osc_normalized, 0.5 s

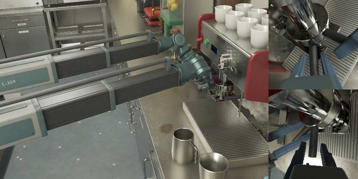R 894 253 192, 35 64 -69, -1 -73 -68, 29. L 935 303 173, 52 -37 -76, -75 -63 -21, 29. Camera 479 -788 786, 10 87 -48, 99 -14 -6

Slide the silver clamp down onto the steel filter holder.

[-0.171, 0.001, 0.020, 0.039, -0.009, 0.000, 0.27, -0.097, 0.077, 0.075, -0.071, -0.103, 0.002, 0.27]
